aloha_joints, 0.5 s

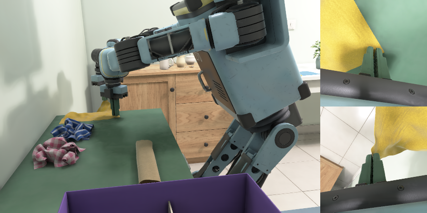R joints 96 60 -85 95 80 -80 -105, 506 -372 817, -1 0 -100, 63 77 0, 2. L joints 102 -17 -99 61 81 -79 -45, 445 -164 800, 0 0 -100, -83 56 0, 4. Torso joints 416. Base. Camera 369 987 1153, -10 -95 -28, -99 11 -4
[1.778, -0.295, -1.731, 1.058, 1.411, -1.378, -0.779, 0.04, 1.680, 1.040, -1.477, 1.654, 1.388, -1.390, -1.833, 0.01, 0.416, 0.000, 0.000, 0.000]

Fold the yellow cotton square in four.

[1.720, -0.303, -1.624, 1.028, 1.308, -1.454, -0.814, 0.33, 1.677, 1.039, -1.479, 1.651, 1.387, -1.387, -1.833, 0.03, 0.417, 0.000, 0.000, 0.000]
